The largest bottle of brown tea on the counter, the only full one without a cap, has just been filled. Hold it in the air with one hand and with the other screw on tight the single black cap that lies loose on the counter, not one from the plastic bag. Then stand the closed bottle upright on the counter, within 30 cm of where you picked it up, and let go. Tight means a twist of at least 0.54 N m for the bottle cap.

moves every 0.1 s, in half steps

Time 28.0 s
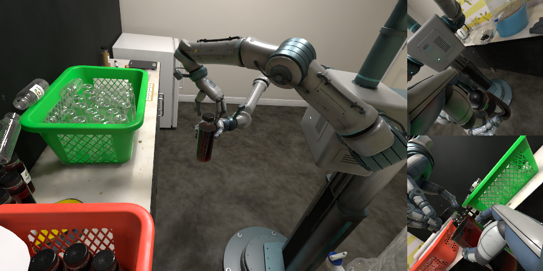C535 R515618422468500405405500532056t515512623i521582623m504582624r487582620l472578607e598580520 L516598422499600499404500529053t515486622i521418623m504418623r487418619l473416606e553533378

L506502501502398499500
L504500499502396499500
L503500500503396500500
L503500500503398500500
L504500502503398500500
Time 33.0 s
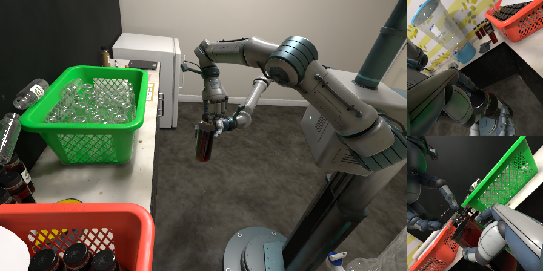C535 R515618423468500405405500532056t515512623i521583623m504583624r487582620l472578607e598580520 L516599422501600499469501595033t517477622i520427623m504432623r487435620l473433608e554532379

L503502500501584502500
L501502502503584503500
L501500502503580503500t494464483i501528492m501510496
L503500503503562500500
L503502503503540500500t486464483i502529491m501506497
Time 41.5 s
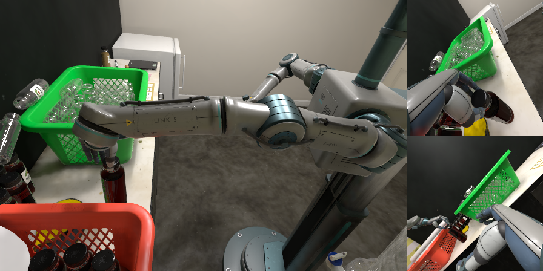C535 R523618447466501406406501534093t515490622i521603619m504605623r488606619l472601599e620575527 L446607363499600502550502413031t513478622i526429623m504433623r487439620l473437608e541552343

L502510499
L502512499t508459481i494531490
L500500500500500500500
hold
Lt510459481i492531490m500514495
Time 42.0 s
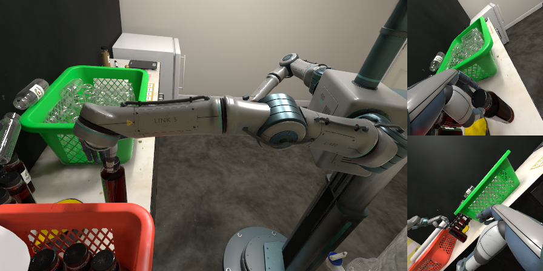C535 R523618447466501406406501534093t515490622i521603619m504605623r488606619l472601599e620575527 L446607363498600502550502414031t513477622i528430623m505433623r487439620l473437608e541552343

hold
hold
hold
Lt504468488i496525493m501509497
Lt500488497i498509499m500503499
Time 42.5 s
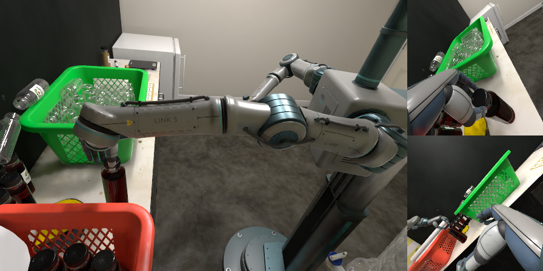C535 R523618447466501406406501534093t515490622i521603619m504605623r488606619l472601599e620575527 L446607363498600501550502413032t518478622i523428624m504435623r487439620l473437608e541552343

Lt498501500i501499500m500498500r500499500l500499500
L500502500502500499500t498503500i502497500m500496500r500496500l500496500
Lt499505500i502496500m500495500r500494500l501495500
Lt499508499i499490499m501488499r500487500l500485499
L500500500t499507499i498495499l500487499
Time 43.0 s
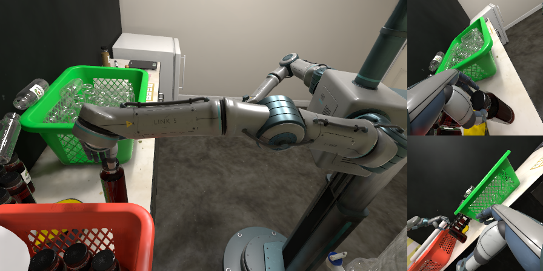C535 R523618447466501406406501534093t515490622i521603619m504605623r488606619l472601599e620575527 L446608363499600502550502413048t516485622i524420623m504425623r487429620l473427608e541553343

Lt499504499i497498499r500489500
L500496500t499506500i498494500m500490500r500486500l500489497
L500480500t499508500i499491500m500489500r500485500l500490498
L502462499498500501500t500505501i499493500m500492500r500490500l500492498
L512458498499500508500t500514500i500486497m500485500r500484500l500490496
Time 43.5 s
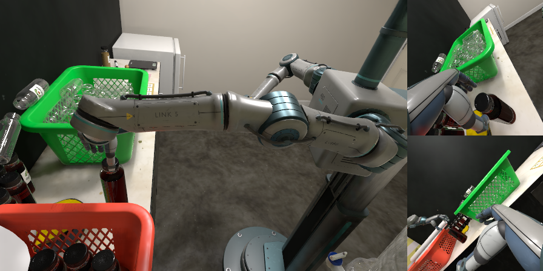C535 R523618447466501406406501534093t515490622i521603619m504605623r488606619l472601599e620575527 L446603363499600502550502413067t515494622i521412623m504412623r487412620l473413605e542550343

L524466498501500514500t500516500i500485496m500484500r500484500l499487494
L532470498502500519500m500485500
L537478495502500524500l499493496
L547486495503500529500r500498499
L553490496504500530500
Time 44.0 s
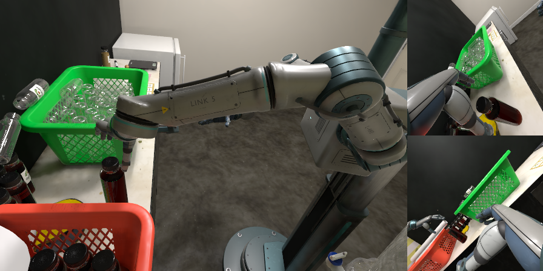C535 R523618447466501406406501534093t515490622i521603619m504605623r488606619l472601599e620575527 L455596363478597503549514414093t515509622i521397619m504395623r487396620l472399599e556526332

L552490497501500530500
L543492499502502524500r500499500
L531496500501502517500
L516500500500500510500
L506502501500500503500
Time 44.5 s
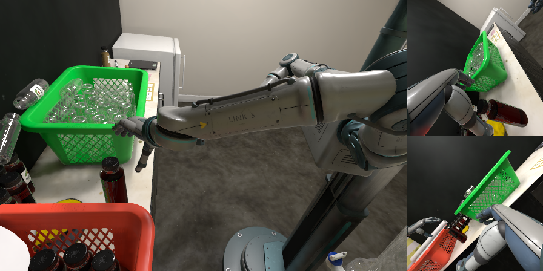C535 R523618447466501406406501534093t515490622i521603619m504605623r488606619l472601599e620575527 L464594362458590504544525414093t515509622i521397619m504395623r487394619l472399599e568521318

hold
hold
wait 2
L499500498
L496504498
hold
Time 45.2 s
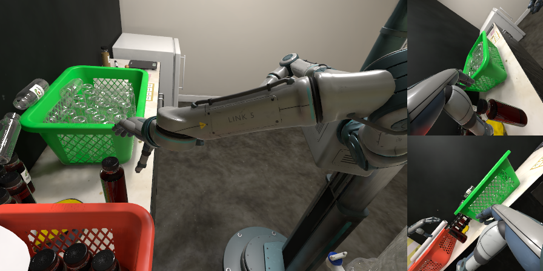C535 R523618447466501406406501534093t515490622i521603619m504605623r488606619l472601599e620575527 L464594362458591504544525414093t515509622i521397619m504395623r487394619l472399599e568521318

hold
hold
hold
hold
hold
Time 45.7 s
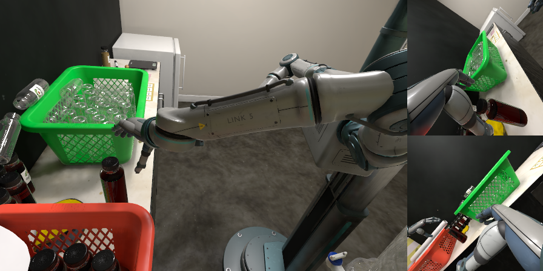C535 R523618447466501406406501534093t515490622i521603619m504605623r488606619l472601599e620575527 L464594362458591504544525414093t515509622i521397619m504395623r487394619l472399599e568521318

hold
hold
hold
hold
hold
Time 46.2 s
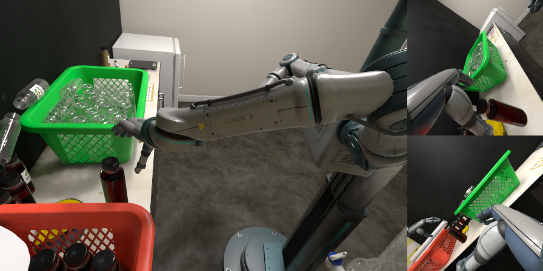C535 R523618447466501406406501534093t515490622i521603619m504605623r488606619l472601599e620575527 L464594362458591504544525414093t515509622i521397619m504395623r487394619l472399599e568521318

done
